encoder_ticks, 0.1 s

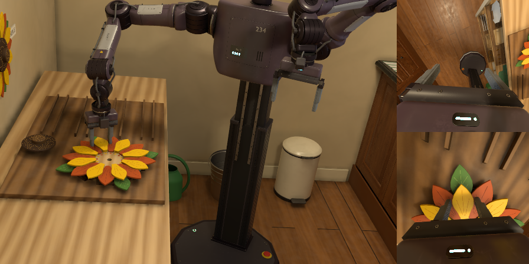R joints 70 78 -97 96 -64 -7 58, 394 -439 60, 0 0 -100, -75 67 0, 57. L joints -27 144 43 106 -77 44 144, 454 235 422, 0 0 -100, 0 -100 0, 110. Torso joints 860. Base. Camera 1788 412 980, -84 -29 -46, -37 92 10
2844,2936,947,3139,1322,1971,2711,57,1746,3681,2536,3252,1174,2554,3682,110,860,0,0,2048

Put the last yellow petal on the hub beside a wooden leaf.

2843,2936,946,3140,1322,1971,2712,65,1747,3681,2536,3252,1174,2554,3682,110,860,0,0,2048
